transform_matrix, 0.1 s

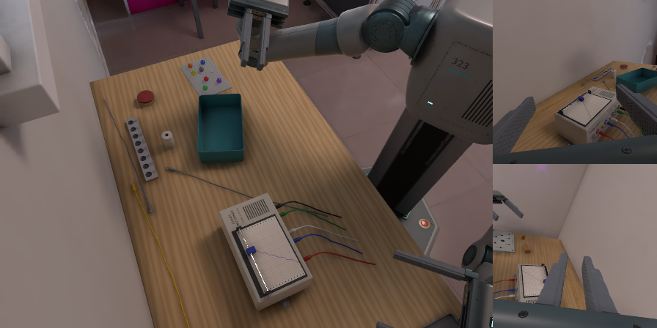R 417 -421 467, 84 48 -26, 54 -80 27, 24. L 616 31 287, 17 -97 -16, -98 -18 6, 128. Base. Camera 892 -102 948, -44 -32 -84, -57 82 -1
right matrix: 0.076 0.536 0.841 0.417 0.365 -0.800 0.477 -0.421 0.928 0.270 -0.256 0.467; gripper: 0.024
left matrix: 0.087 -0.981 0.171 0.616 -0.151 -0.183 -0.972 0.031 0.985 0.058 -0.164 0.287; gripper: 0.128
base: 0.000 0.000 0.000

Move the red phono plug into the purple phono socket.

right matrix: 0.221 0.571 0.791 0.445 0.246 -0.817 0.521 -0.387 0.944 0.079 -0.321 0.441
left matrix: 0.086 -0.982 0.171 0.616 -0.149 -0.182 -0.972 0.031 0.985 0.058 -0.162 0.287
